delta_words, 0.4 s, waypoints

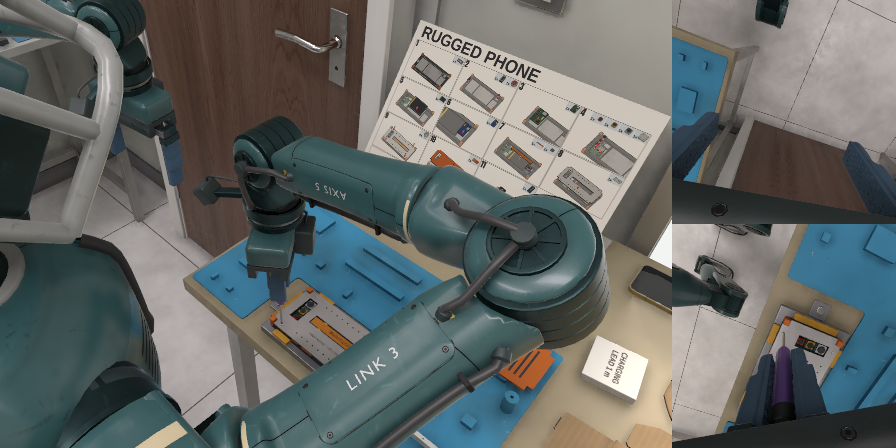R -55 548 474, 1 100 1, 10 -1 99, 14. L -260 491 658, -1 100 2, -83 -2 56, 110. Base. Camera 1495, 2 68 73, 100 -3 0

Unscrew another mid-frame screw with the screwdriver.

R right 1 down 3 ccw 51 close 14 L right 0 B500500500
